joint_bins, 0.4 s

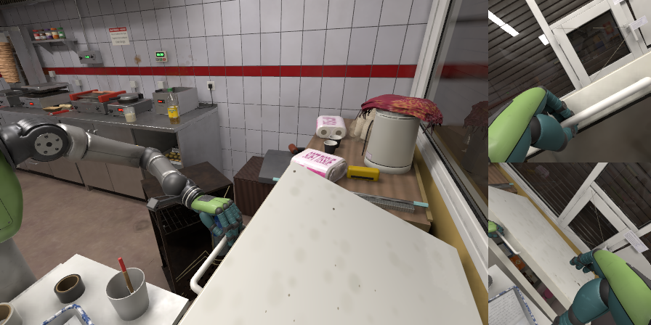R joints 129 18 -69 76 98 -99 39, 463 0 1470, 0 0 -100, 88 47 0, 96, tips 15 -12 123, 21 106 124, 4 106 125, -13 107 122, -28 104 102. L joints -6 59 1 118 13 -34 57, 565 395 1016, 63 -8 -77, -77 -15 -62, 0, tips 16 -43 122, 21 -53 125, 5 -47 123, -12 -49 120, -25 -58 109. Camera 891 57 1459, -56 70 -44, 80 60 -4

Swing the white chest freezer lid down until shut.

128 128 128 128 128 128 128 255 128 128 128 128 128 128 128 128 128 128 128 128 128 128 128 100 88 130 113 92 162 119 0 129 127 128 128 128 128 128 128 128 128 128 128 127 128 128
